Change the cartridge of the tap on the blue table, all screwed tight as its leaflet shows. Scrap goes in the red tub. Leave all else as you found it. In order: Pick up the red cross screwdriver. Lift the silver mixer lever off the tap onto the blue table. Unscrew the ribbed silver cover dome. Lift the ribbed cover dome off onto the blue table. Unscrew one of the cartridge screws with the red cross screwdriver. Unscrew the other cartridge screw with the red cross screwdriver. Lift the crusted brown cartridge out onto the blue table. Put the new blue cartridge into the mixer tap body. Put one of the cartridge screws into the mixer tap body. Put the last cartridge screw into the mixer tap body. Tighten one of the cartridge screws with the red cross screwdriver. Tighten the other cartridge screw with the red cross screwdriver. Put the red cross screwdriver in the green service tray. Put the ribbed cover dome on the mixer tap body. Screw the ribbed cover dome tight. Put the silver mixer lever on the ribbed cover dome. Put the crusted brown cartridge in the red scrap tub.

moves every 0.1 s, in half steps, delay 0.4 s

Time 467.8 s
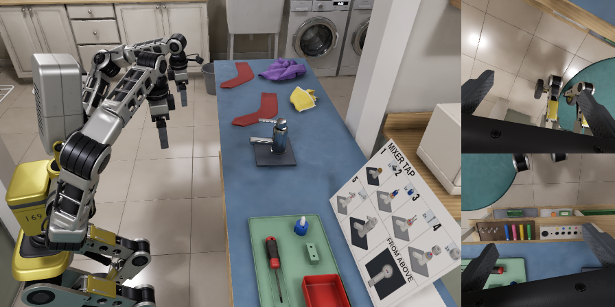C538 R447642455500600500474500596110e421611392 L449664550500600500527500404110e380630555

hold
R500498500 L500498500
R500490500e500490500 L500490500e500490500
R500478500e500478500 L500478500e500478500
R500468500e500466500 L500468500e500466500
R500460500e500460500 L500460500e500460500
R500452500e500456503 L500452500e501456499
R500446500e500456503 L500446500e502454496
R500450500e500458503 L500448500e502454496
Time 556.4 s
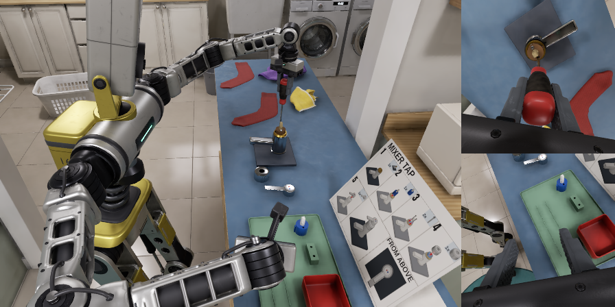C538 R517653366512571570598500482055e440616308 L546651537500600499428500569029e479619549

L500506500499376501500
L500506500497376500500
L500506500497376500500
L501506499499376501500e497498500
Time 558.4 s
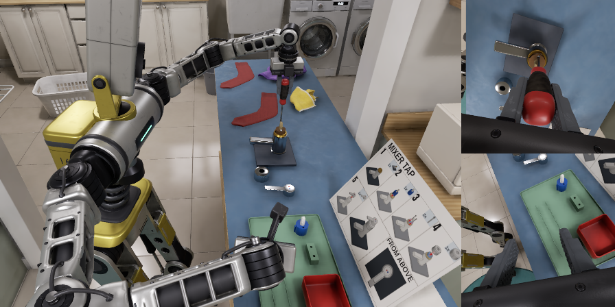C538 R516653366512571570598500482055e440616308 L546651537499600501598500519029e479619549

L501506501500494500500
hold
hold
L500500500
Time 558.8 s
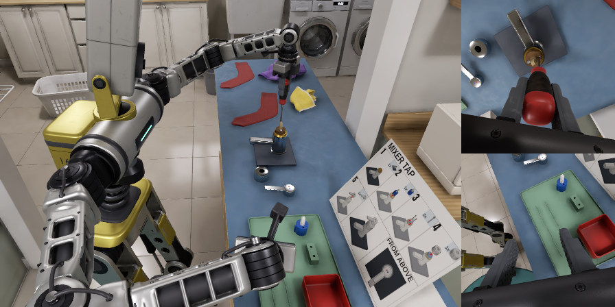C538 R517653366512571570598500482055e440616308 L546651537499600501559500581029e480620549

L500496500500506500500
L501494501500544500500e501490499
L500496500500586500500
L500498500500608500500
L500500500500614500500
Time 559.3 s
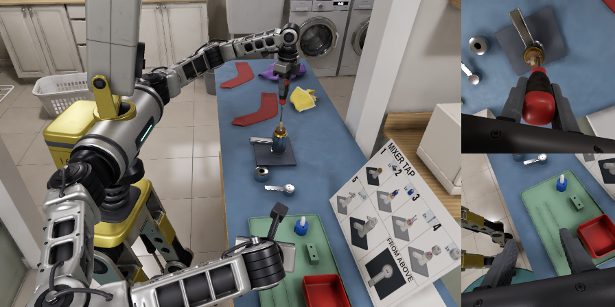C538 R517653366512571570598500482055e440616308 L546651537499600501557500582029e480620549

L500498500500614500500
L500498500501614499500
L500500500500612500500e496494501
L500500500500612500500
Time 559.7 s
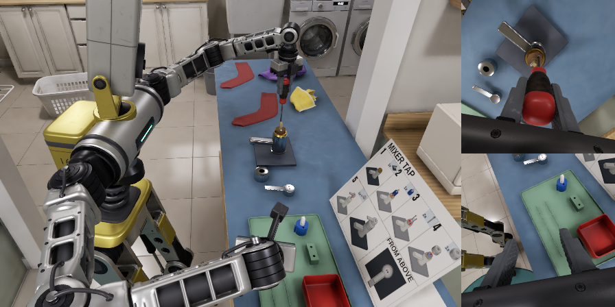C538 R517653366512571570598500482055e440616308 L546650537499600501591500542029e480619549

L501498501500612500500
L500500500500614500500
L500500500500614500500
L500500500500614500500
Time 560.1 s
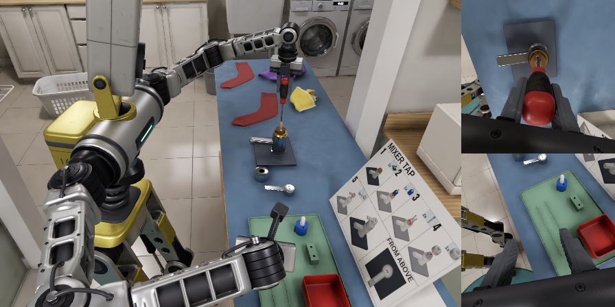C538 R517653366512571570598500482055e440616308 L546650537500600502596500471029e479619549

L500500500500614500500e496496501
L499500499500614500500
L499500499500612500500
L500502500501604499500
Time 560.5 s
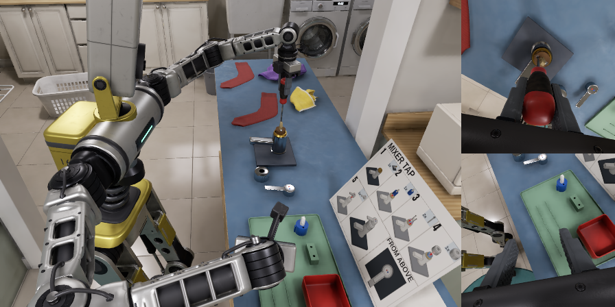C538 R517653366512571570598500482055e440617308 L546650537501600500534500406029e479619550

L501504499500568500500
L501510499500520500500
L501510499500460500500
L500508500497414500500
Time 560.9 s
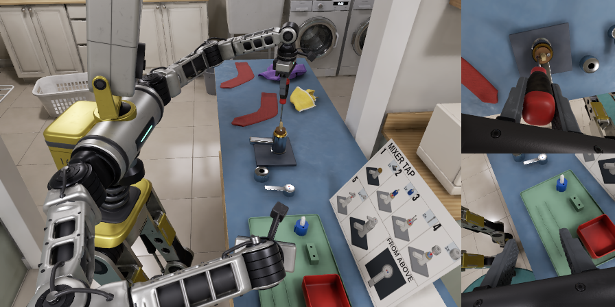C538 R517653366512571570598500482055e440616308 L546650537501600499454500411029e479619550

L500506500497394500500e494498503
L500506500497390500500
L501506499497388500500
L501506499497388500500
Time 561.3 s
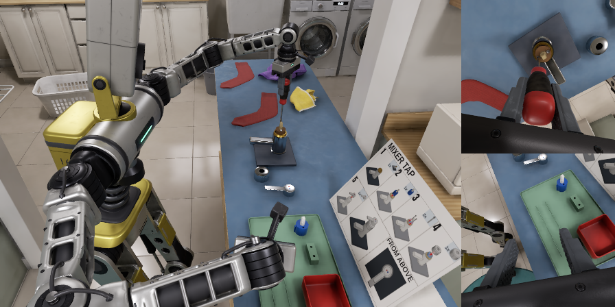C538 R516653366512571570598500482055e440616308 L546651537501600501439501421029e479619550

L501506499499388501500
L501506499500390500500
L501506499499390499500e499498501
L500506500499388499500
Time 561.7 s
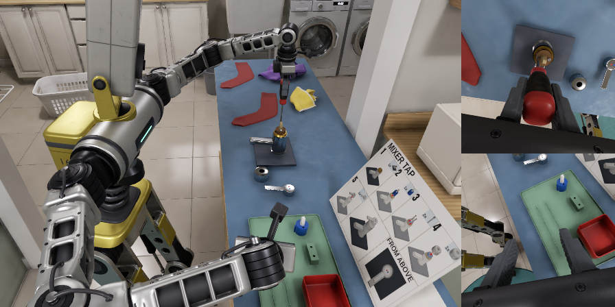C538 R516653366512571570598500482055e440616308 L546651537501600501512501401029e479619550

L501506501499388499500
L501506501499388499500
L501506501499388499500
L501506501500396500500e497498500
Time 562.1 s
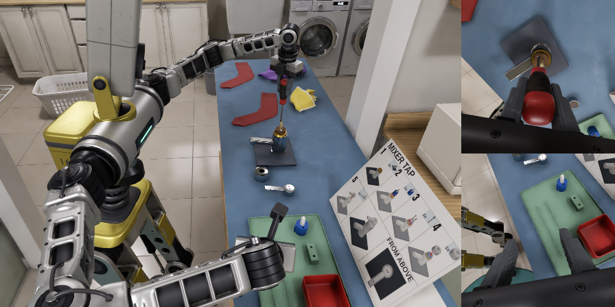C538 R517653366512571570598500482055e440616308 L546651537500600502579501439029e479619549

L501506501500434500500
L500506500500474500500
hold
hold
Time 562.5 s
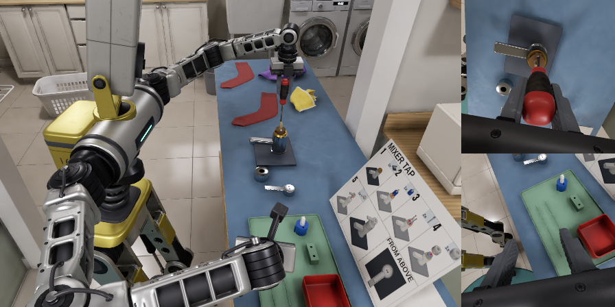C538 R516653366512571570598500482055e440616308 L546651537500600502599500515029e479620549

L501494501
L501482501499500501500
L500466500500516500500
L500462497500536500500
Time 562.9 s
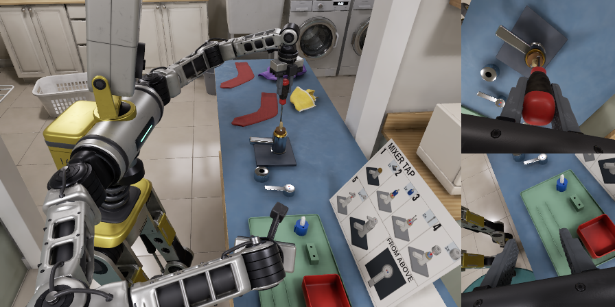C538 R516653366512571570598500482055e440616308 L546651537500600502590500543029e479619549

L500472497500568500500
L500486497499594501500
L500490497499606501500
L499492499499606501500e501492499
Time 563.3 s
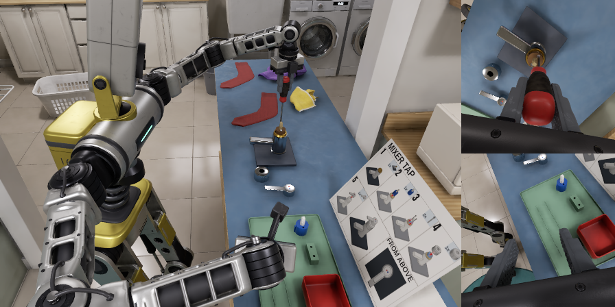C538 R517653366512571570598500482055e440616308 L546648537499600501591501542029e480618549

L499492499500608500500e500492500
L501492499500608500500e501494499
L500492497499608501500e503496497
L500492497499608501500e503494497
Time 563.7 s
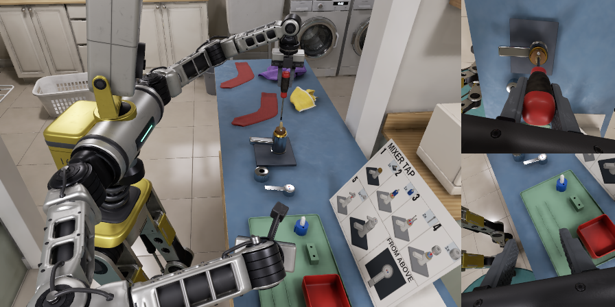C538 R517653366512571570598500482055e440616308 L546643536499600501598501478029e482617548

L500492497500608500500
L500492494500608500500
L500494494499608501500
L500496494499608501500
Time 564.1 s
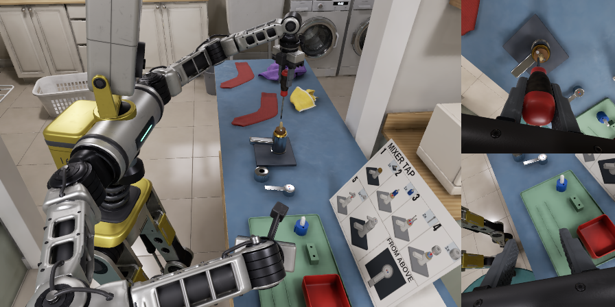C538 R517653366512571570598500482055e440616308 L546641536499600501554501416029e482615547

L500496494500608500500e501494499
L500494494500610500500
L499494493497610500500
L500498492497608500500e500494500
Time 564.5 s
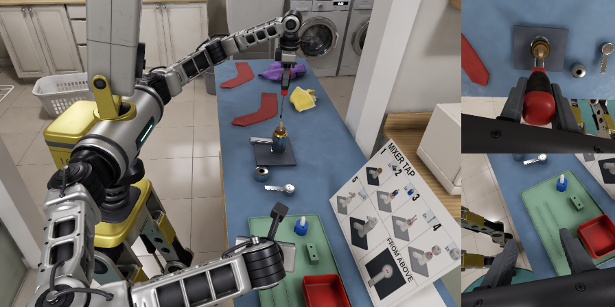C538 R517653366512571570598500482055e440616308 L546640535499600501487501401029e482615547

L500500492500608500500
L502500493500608500500
L500502492497608500500
L500502492497608500500
